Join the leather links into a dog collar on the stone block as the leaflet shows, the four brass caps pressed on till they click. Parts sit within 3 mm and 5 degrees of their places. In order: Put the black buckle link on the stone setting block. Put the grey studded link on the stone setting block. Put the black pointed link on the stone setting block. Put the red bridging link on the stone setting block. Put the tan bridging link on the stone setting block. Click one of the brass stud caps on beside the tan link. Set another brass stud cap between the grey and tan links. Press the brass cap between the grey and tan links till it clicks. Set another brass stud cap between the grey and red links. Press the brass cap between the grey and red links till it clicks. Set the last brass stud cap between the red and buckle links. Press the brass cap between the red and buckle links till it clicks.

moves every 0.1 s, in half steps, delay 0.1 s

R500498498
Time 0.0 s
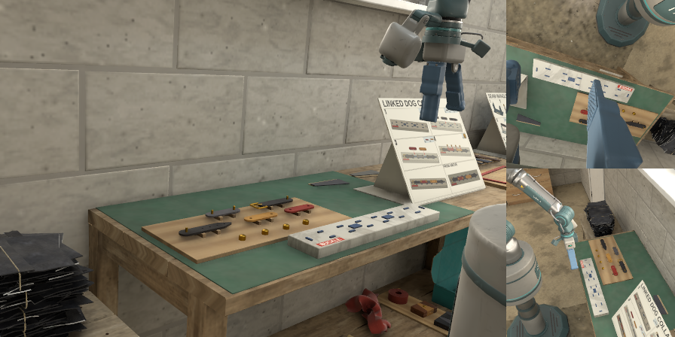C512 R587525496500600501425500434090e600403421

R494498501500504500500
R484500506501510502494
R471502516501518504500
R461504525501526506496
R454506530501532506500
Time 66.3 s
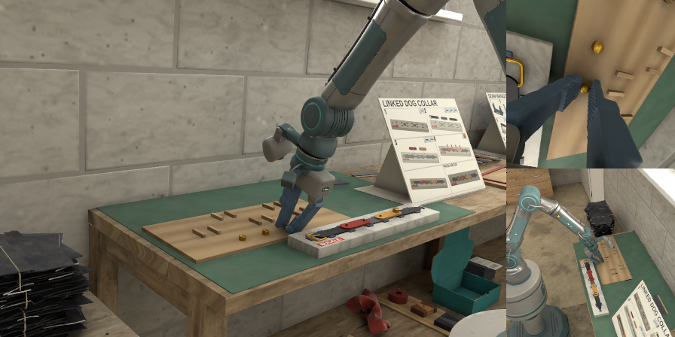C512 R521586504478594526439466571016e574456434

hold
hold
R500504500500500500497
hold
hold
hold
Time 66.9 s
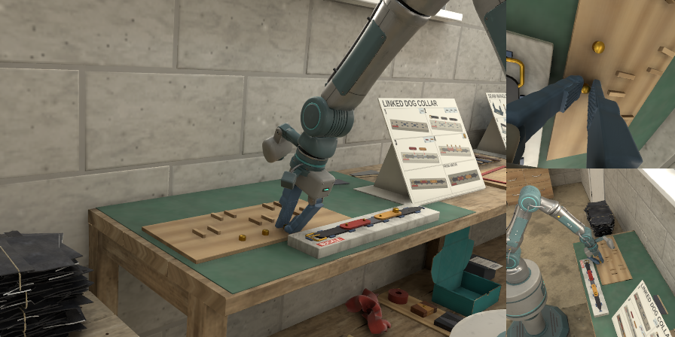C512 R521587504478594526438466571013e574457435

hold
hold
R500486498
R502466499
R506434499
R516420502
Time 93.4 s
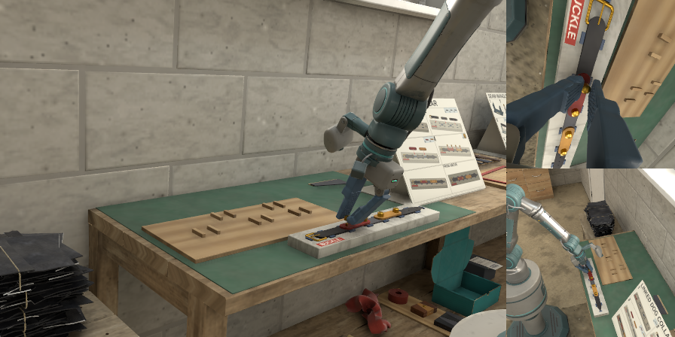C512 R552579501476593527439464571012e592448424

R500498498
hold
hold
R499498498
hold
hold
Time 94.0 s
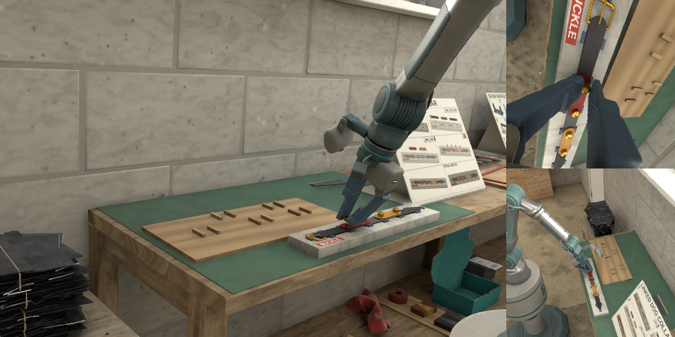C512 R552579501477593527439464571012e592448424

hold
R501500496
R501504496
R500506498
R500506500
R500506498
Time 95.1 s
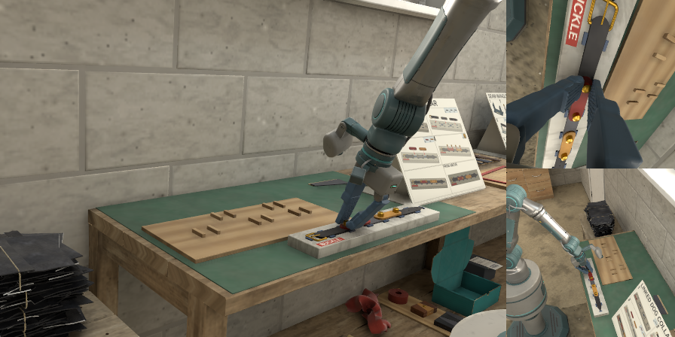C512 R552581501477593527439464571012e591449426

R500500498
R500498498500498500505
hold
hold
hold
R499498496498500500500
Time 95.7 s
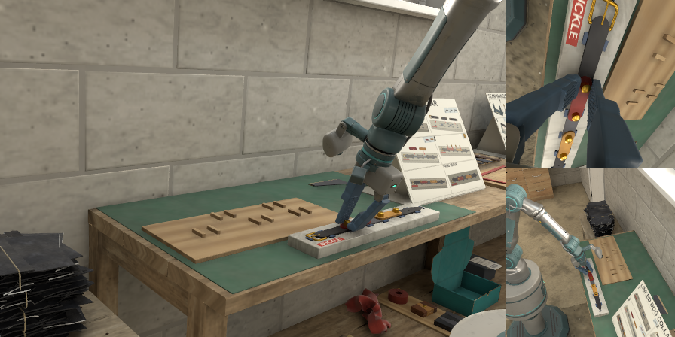C512 R552581501476593527439464570017e591449426

R497494497489500493500
R499488498483500486500
R501484496478500480500
R506482493475500477500
R511486490477500478500
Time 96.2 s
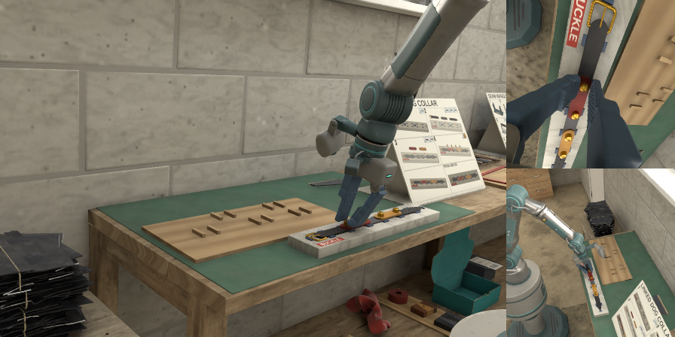C512 R552579500485598516436478574017e589450428

R512492486480500481500
R510496486486500488500
R507500489493500494500
R506502493
R501504496
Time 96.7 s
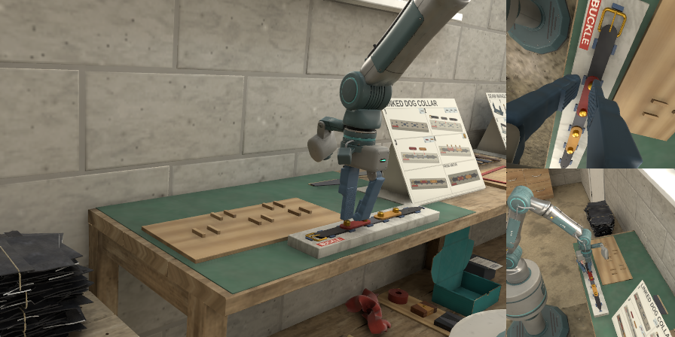C512 R554578498499600500434499575017e586452432

R500504498
R500504498
R500506498
R500508498
R500510498
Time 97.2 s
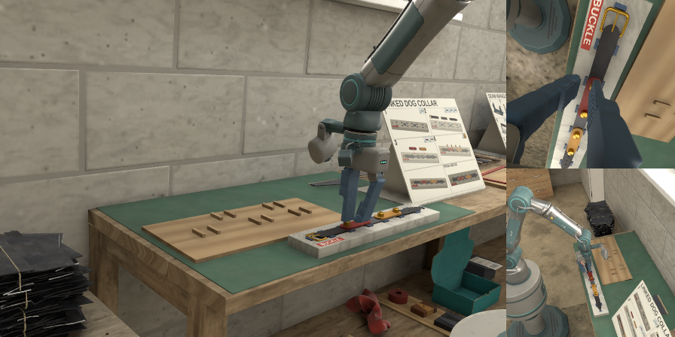C512 R554579497499600500434499575017e586452432

R500510498
hold
hold
R500494498
R500474498500500500504
R499442496503500503500
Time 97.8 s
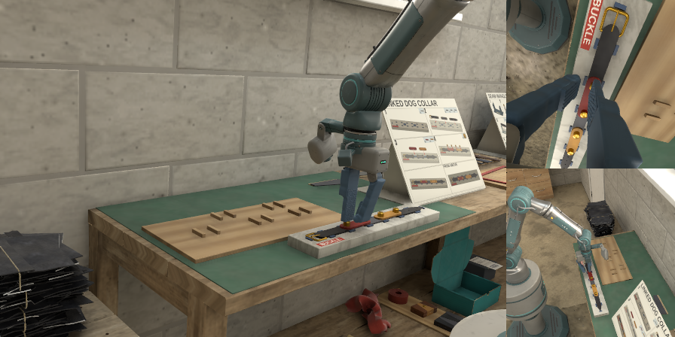C512 R554578498500600500434500575017e586452432

R497418495507500506520
R493414494516500512500
R487420495522500520518
R485426492525500523500
R487434493524500520508
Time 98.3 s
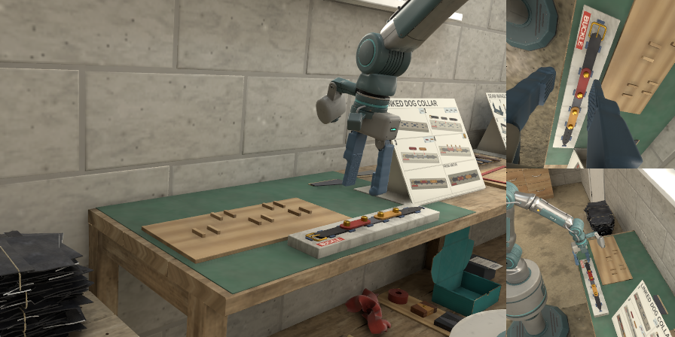C512 R552558497488598513435482574053e593445417

R491450496519500517500
R495466497512500511500
R498482500505500505500
R500494498
hold
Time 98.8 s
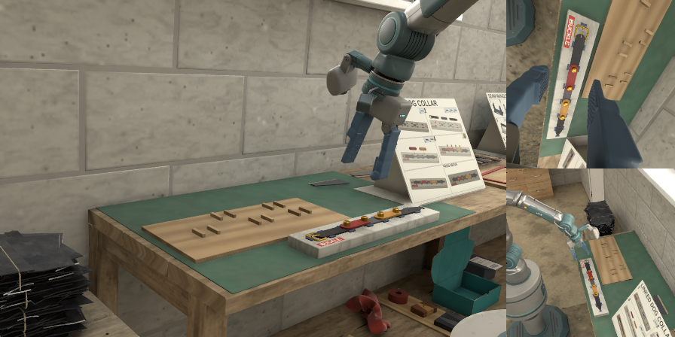C512 R550548496478594525438466571060e600443404

hold
hold
hold
hold
hold
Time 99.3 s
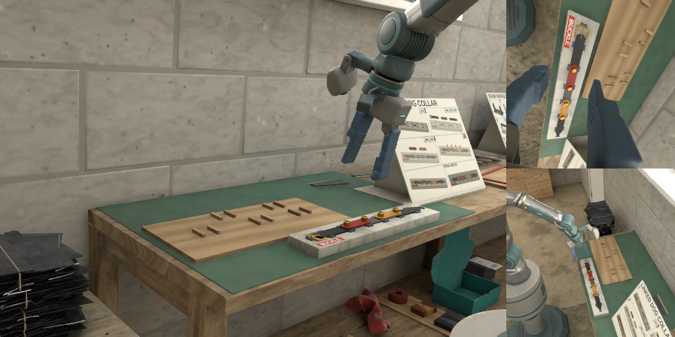C512 R550548496478594525438466571060e600443404

hold
hold
hold
hold
hold
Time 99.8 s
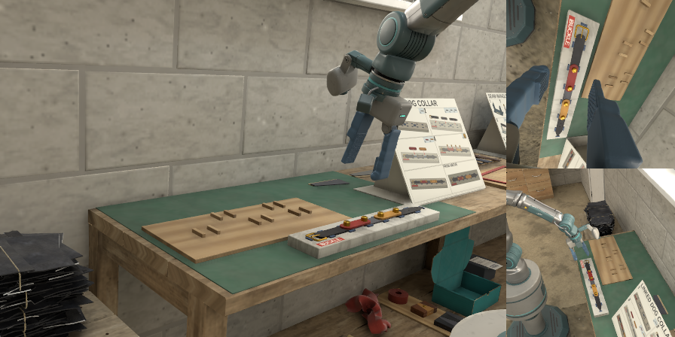C512 R550548496478594525438466571060e600443404

done
